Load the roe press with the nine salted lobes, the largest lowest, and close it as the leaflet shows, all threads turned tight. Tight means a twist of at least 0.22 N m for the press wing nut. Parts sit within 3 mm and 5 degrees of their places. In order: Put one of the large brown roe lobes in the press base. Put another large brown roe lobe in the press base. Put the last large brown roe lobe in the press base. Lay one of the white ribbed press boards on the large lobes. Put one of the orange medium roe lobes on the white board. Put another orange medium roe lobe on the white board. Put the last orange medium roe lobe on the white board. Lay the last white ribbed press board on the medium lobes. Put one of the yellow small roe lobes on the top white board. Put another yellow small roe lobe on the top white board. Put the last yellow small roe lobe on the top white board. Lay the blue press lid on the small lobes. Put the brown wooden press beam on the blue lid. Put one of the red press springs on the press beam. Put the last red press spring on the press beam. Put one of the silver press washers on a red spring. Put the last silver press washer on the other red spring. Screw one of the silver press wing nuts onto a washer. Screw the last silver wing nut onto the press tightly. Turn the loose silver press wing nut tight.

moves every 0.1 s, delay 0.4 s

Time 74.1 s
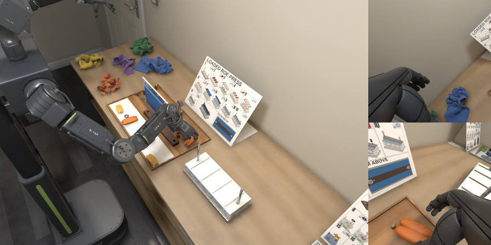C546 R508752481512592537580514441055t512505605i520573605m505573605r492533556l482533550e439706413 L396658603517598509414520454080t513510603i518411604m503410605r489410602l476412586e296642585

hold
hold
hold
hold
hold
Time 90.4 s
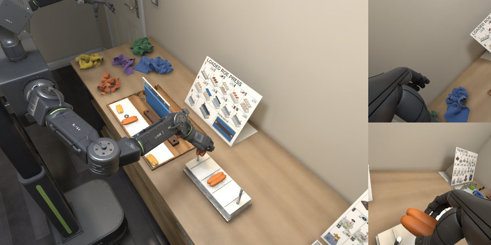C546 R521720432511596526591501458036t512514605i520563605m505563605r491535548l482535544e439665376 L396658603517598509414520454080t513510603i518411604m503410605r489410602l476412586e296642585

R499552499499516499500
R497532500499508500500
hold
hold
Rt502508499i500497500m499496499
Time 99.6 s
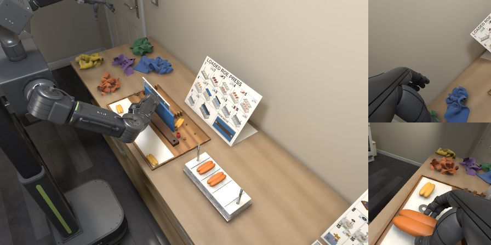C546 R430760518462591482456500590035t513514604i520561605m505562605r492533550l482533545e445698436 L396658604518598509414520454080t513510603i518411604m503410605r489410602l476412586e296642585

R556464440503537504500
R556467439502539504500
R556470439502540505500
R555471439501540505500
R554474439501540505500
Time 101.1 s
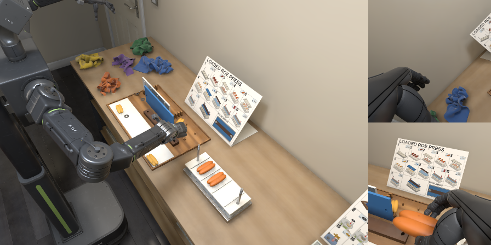C546 R492722455477585546589500545035t513514604i520561605m505562605r492535549l482534544e434663370 L396658603517598509414520454080t513510603i518411604m503410605r489410602l476412586e296642585

R552501438495541501500
R552507437495541500500
R552514437494541500500
R550524439494539499500e523522525
R547535443495537499500e526527532
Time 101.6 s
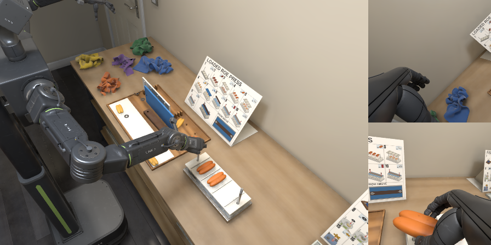C546 R513719431500587549599505491035t513514604i520561605m505562605r492535549l482534544e431659367 L396658603517598509414520454080t513510603i518411604m503410605r489410602l476412586e296642585

R539547452495534499500
R529557464496530499500
R518559477496523499500
R508552488497515499500
R502538495
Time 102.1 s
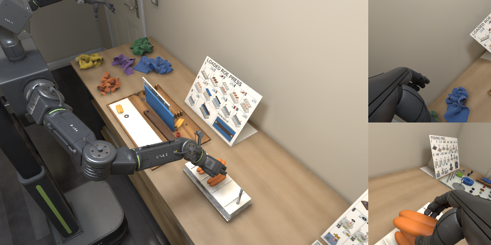C546 R534725407524590538581504441035t513514604i520561605m505562605r492535549l482534544e438666374 L396658603517598509414520454080t513510603i518411604m503410605r489410602l476412586e296642585

R499521499498504499500
R498510500
R498503501
hold
hold
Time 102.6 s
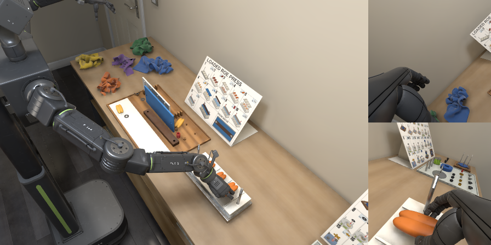C546 R543746396534590526560501420035t513514604i520561605m505562605r492535549l482534544e445678388 L396658603517598509414520454080t513510603i518411604m503410605r489410602l476412586e296642585

hold
hold
R499500500502500498500
R499501500503500496500
R499502500504499495500
R499502500504499494500
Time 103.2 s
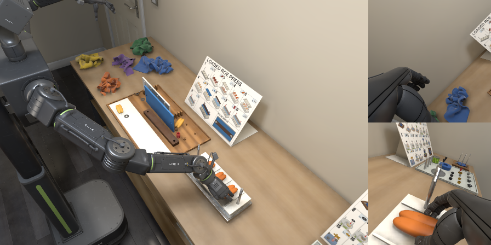C546 R543749396535591525559500419035t513514604i520561605m505562605r492535549l482534544e445680390 L396658603517598509414520454080t513510603i518411604m503410605r489410602l476412586e296642585

R499502500504499494500
R499502501504499494500
R499503501504499494500
R499503501504499494500
R499504500504500494500
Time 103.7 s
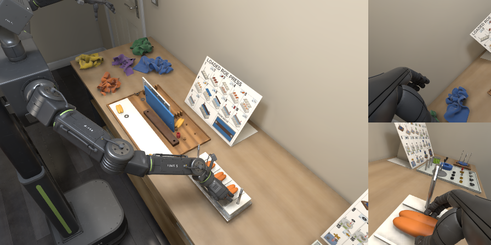C546 R543749396539588528559500419035t513514604i520561605m505562605r492535549l482534544e444681389 L396658603517598509414520454080t513510603i518411604m503410605r489410602l476412586e296642585

R498504500504500495500
R498503500503500496500
hold
hold
hold
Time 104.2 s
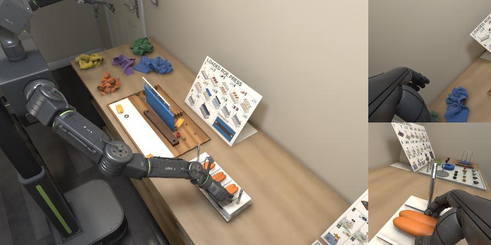C546 R544751397546582533560499420035t513514604i520561605m505562605r492535549l482534544e443682387 L396658603517598509414520454080t513510603i518411604m503410605r489410602l476412586e296642585

hold
Rt499505499i500498499
R500499500t500502500i500499500m500499500
R500498500t500499500i500501500m500501500
Ri500502500m500502500
R499497500t500498500i500502500m500502500
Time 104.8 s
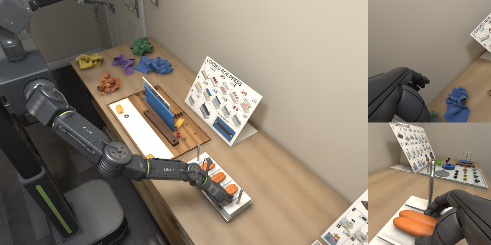C546 R543751397548580535560499420035t513514604i520561605m505562605r492535549l482534544e442683387 L396658603517598509414520454080t513510603i518411604m503410605r489410602l476412586e296642585

R499494500t500498500i500503500m500503500
R498484501499499500500t500496500i500506500m500505500r500500501l500500501
R498474506498496501500t500498500r500500503
R496468525496489504500l501499504
R493468547494480507500r500500503e504479495
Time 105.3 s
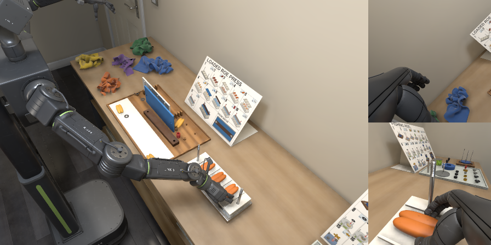C546 R544751397548581535560499420039t512512604i520563605m505564605r492535549l482534544e442683387 L396658603517598509414520454080t513510603i518411604m503410605r489410602l476412586e296642585

R489473565492474509500r500500503l500500503e508483502
R486480576492471510500r500500502l500500501e510489509
R482485579492470510500r500500502l500500501e511493513
R479488581492470509500l500500501
R476490581492469508500r500499501l500500501
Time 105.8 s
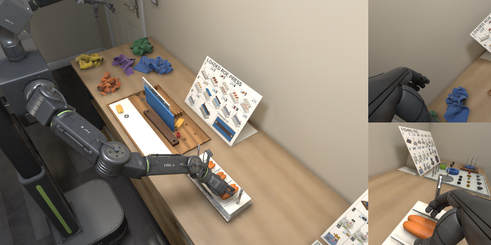C546 R543743403542583536567498426047t512509604i520569605m505569605r492535552l482533547e442678384 L396658603517598509414520454080t513510603i518411604m503410605r489410602l476412586e296642585

R473491580492469507500
R470492580492469506500l500499501
R468492579492469504500
R467492578492470503500e513502529
R465493577492471502500e513500531
